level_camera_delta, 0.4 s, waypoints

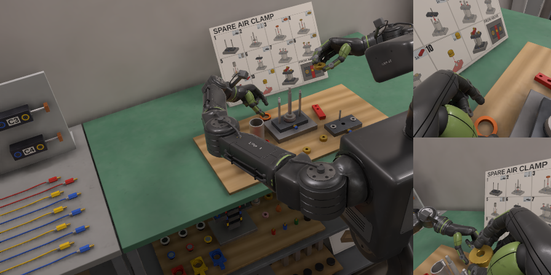R 279 686 1158, -77 51 -39, -55 -20 81, 26, tips 15 26 124, 21 62 124, 4 72 126, -12 63 121, -27 65 110. L 95 853 1188, 61 77 -18, -28 0 -96, 30, tips 15 -15 125, 15 -78 126, 6 -44 74, -10 -40 66, -21 -39 60. Base. Camera 910, -8 63 77, 99 12 0

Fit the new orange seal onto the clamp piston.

R500500500500500500485t500510498i500501500m501491497r499500500l500501500 L501535497499500500500t500500500i500500500m500501500r500500500l501500500 B500500500
